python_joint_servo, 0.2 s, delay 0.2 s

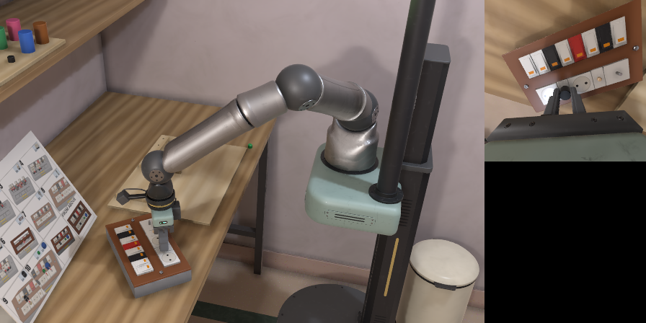R joints -72 57 -43 88 45 54 169, 455 411 68, 0 -1 -100, 44 -90 1, 20. Torso joints 529. Base. Camera 23 1431 996, 19 -83 -53, -97 -24 2
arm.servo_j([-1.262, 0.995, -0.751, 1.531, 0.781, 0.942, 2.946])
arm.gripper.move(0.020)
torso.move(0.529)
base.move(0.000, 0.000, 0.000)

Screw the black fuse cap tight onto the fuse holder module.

arm.servo_j([-1.263, 0.993, -0.747, 1.539, 0.789, 0.928, 2.941])
arm.gripper.move(0.035)
